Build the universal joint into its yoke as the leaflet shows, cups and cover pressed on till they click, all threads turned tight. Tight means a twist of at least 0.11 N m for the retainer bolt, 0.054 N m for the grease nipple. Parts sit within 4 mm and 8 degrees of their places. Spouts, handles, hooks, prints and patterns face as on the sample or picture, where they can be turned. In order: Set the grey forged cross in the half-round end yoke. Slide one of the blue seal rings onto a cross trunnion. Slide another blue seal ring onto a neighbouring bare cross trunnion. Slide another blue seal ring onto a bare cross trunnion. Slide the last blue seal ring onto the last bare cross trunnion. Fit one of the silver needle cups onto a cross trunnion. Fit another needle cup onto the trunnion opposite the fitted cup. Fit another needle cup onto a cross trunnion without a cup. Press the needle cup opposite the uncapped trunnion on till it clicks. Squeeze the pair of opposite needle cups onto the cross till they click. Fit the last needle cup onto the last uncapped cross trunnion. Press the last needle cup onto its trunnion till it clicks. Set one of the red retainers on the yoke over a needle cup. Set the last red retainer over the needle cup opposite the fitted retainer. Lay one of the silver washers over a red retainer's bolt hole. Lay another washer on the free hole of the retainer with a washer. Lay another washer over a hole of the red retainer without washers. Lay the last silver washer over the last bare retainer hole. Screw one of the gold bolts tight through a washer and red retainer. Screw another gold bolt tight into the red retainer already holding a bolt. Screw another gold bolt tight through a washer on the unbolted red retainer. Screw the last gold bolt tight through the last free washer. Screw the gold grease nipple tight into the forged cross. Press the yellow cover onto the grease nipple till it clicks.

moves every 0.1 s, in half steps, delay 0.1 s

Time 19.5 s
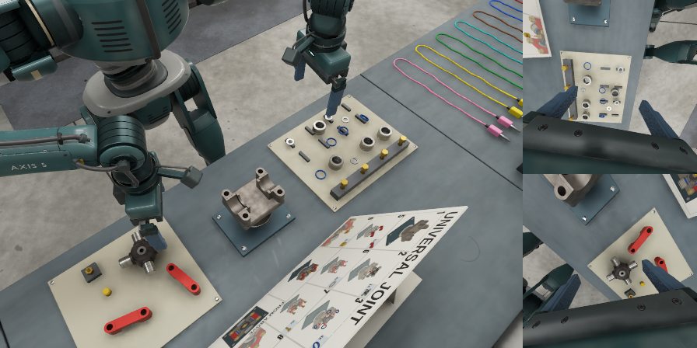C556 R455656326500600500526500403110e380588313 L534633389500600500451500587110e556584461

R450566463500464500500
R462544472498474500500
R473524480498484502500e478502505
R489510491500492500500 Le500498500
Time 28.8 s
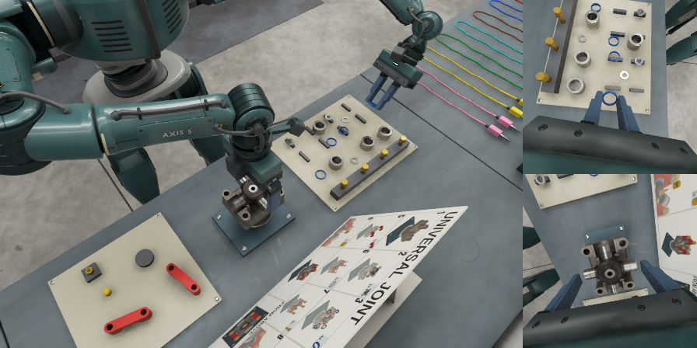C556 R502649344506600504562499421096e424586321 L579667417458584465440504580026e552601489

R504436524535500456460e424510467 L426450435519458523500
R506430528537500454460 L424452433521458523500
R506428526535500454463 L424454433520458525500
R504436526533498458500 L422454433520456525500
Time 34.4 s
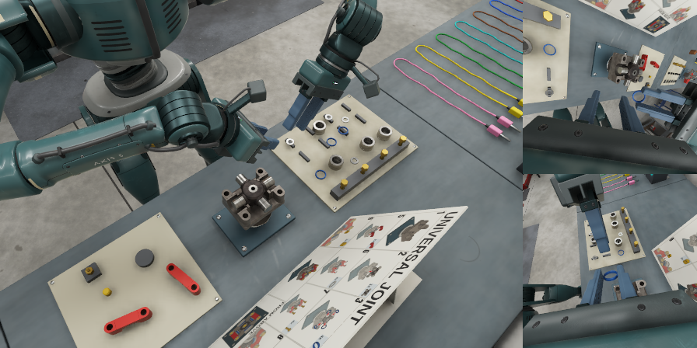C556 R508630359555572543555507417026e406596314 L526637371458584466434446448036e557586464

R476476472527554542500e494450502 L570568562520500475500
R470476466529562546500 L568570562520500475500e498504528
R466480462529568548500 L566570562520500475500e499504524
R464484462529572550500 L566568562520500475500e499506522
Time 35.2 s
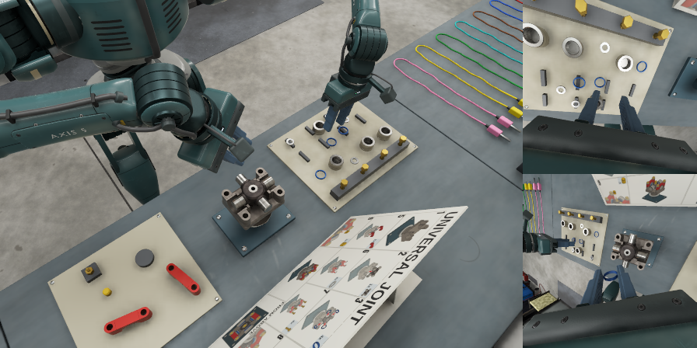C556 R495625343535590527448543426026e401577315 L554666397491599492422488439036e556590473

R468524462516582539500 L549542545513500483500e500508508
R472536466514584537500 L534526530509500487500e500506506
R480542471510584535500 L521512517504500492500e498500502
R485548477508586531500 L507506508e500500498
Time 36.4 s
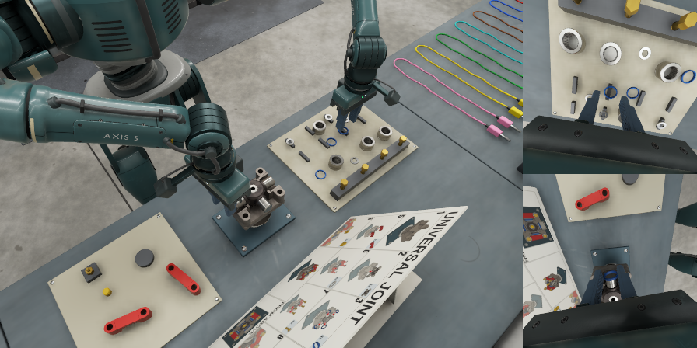C556 R488651333501600500436500577026e418569323 L561672404500600499421500438036e556592475

R502518502e510504503
Le500494494
hold
hold
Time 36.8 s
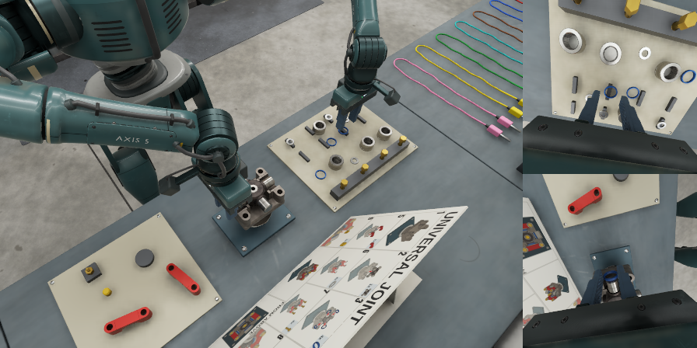C556 R488653333500600500438500579026e419569323 L562672404500600499421500438036e556591475

L500500500
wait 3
R502500500 L500502500
R504502502 L500508500
R506504504 L498512498
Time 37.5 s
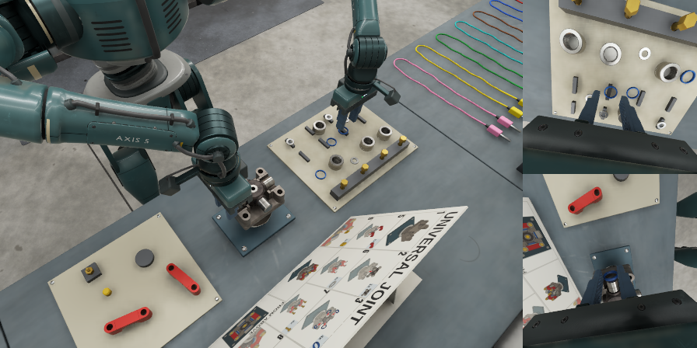C556 R488654333500600500438500578026e420570323 L562673404500600499421500438036e556591475

R506504504500498500500 L498512498
R506502502 L500512500500500502500
R506500502 L500512500
R506502504 L500512500
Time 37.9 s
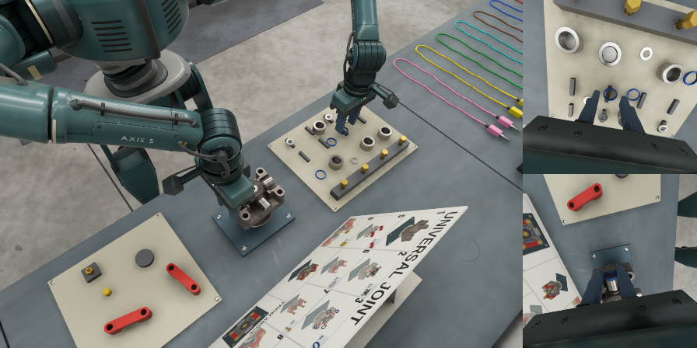C556 R490654334500600500437500578026e421570323 L561675404499600499421499438036e556592474

R504502504 L500512500
R504502504 L500512500
R508502506 L500512500
R509502509 L500512500
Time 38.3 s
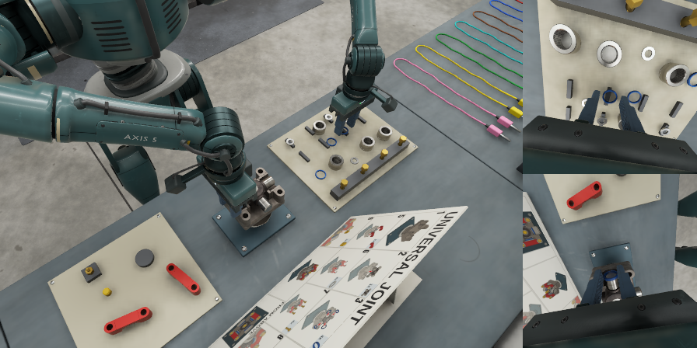C556 R490654334499600500437500578026e422570324 L561678404500600499421499438036e556593473

R511502509 L500512500
R498500500 L500496500
hold
hold
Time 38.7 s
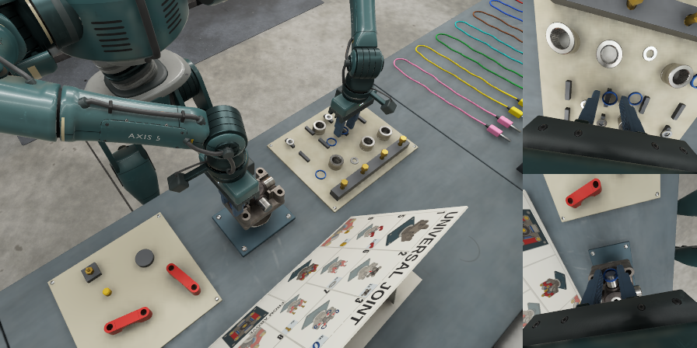C556 R490654335500600500437500578026e422570324 L561678404500600499421499438036e556593473

hold
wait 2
R496502496
R494502494
R491502491
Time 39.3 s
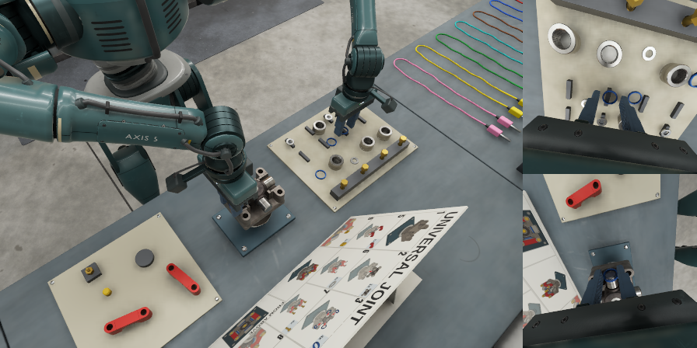C556 R490654334500600500437500578026e421570324 L561678404499600499421499438036e556593473

R490502493
hold
R498502498
hold
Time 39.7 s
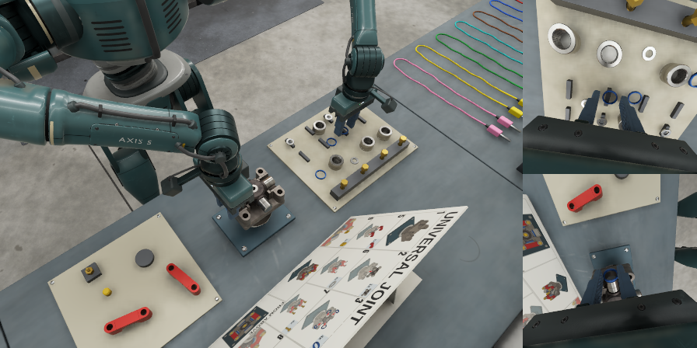C556 R489654333500600500437500578026e420571323 L561678404499600499421499438036e556593473

hold
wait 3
R500500500502500496500
R500500500504500492500
R502500500511500485500
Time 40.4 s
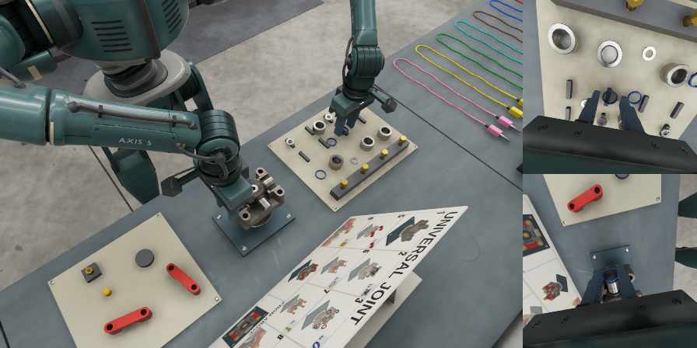C556 R489654333501600501437500578026e418571322 L561678404499600499421499438036e556593473

R502502502520500475500
R502504502524500469500
R504502502524500469500
R506500502520500475500
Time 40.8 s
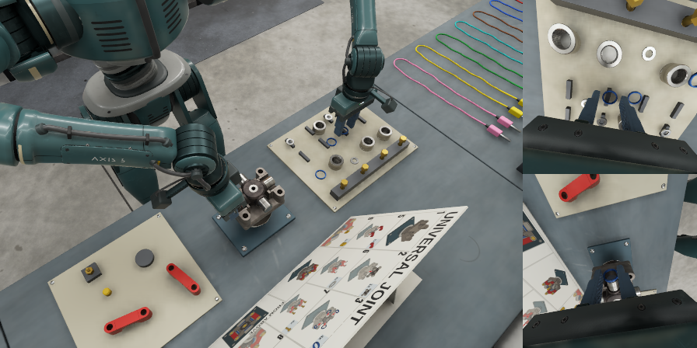C556 R489655333519597514437501578026e407577316 L561678404500600499421499438036e556593473

R508500504513500483500
R510498507507500490500
R500500500498500502500
hold
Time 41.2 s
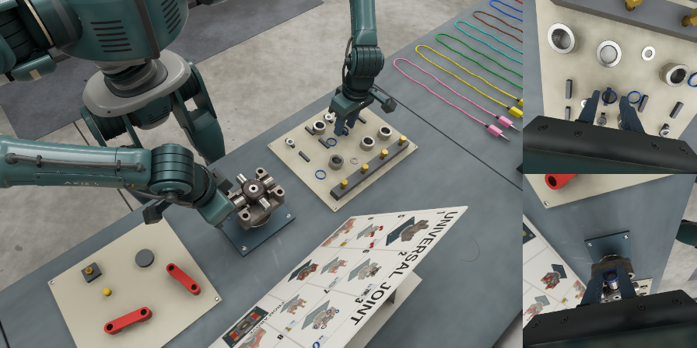C556 R489655333528593522437501578026e403580315 L561678404500600499421499438036e556593473

hold
hold
R502500502
hold
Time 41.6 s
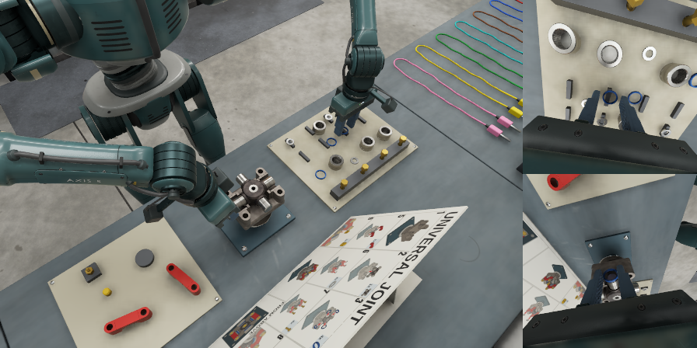C556 R489655333527594520437501578026e403579315 L561678404500600499421499438036e556593473

hold
R500500500
hold
hold
R498500500
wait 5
R502498502502500498500
R506498504504500496500
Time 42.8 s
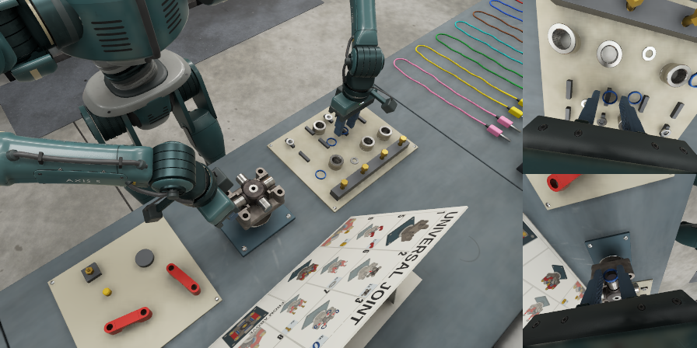C556 R489655333527594521437501578026e403580315 L561678404499600499421499438036e556593473

R510500507506500494500
R509500509
R509502509
R498502498
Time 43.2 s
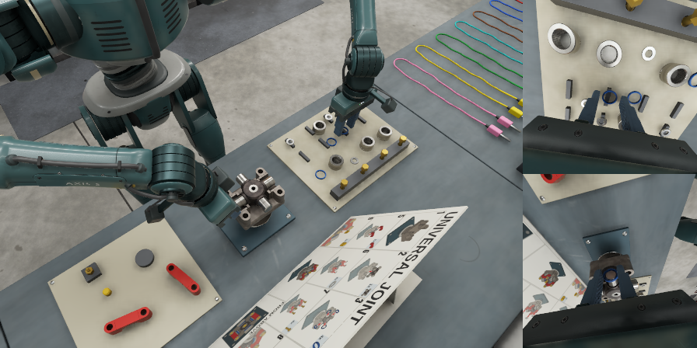C556 R490654334529593523437500578026e403581315 L561678404500600499421499438036e556593473

R498502498
hold
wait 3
R496502498
R492504496
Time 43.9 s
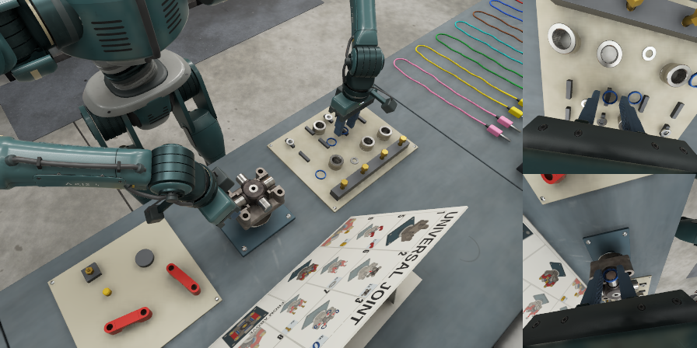C556 R490654334529593524437500578026e402581314 L561678404499600499421499438036e556593473

hold
hold
hold
hold
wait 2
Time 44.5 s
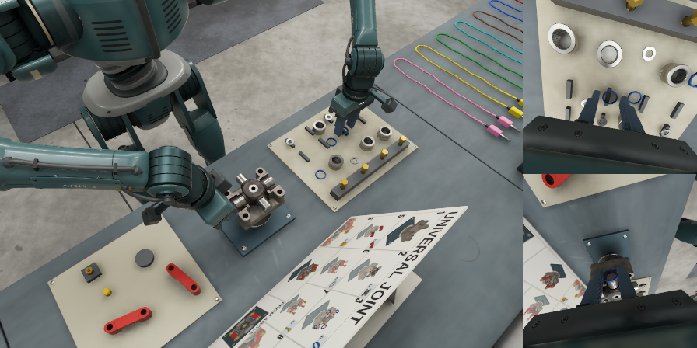C556 R489655334529593524437500578026e401581314 L561678404499600499421499438036e556593473

hold
R502500502
R506500504502500496500
R510500507502500494500
R510502507
R511504509
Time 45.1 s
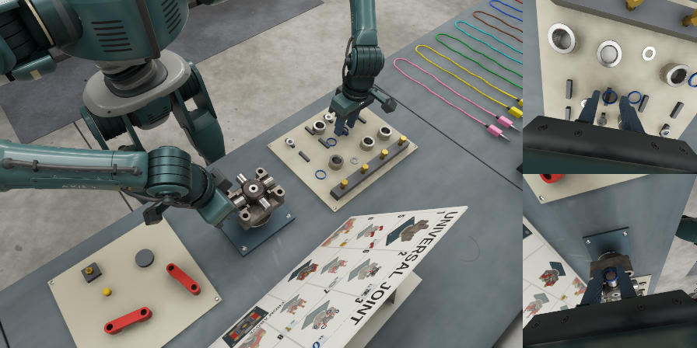C556 R490654334531592525437501578026e401582314 L561678404500600499421499438036e556593473

R500502500
hold
hold
hold
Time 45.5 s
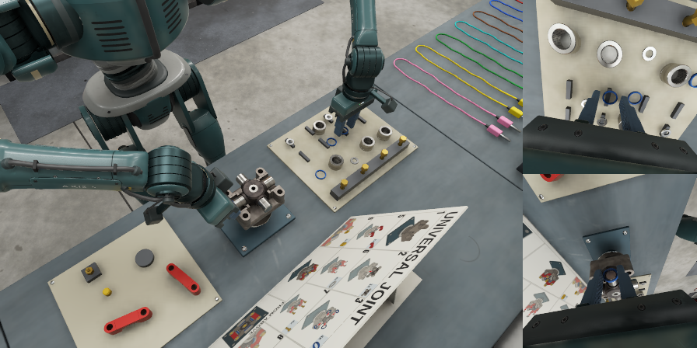C556 R490654334532592525437501578026e401582314 L561678404499600499421499438036e556593473

hold
hold
R496506498
R492506496
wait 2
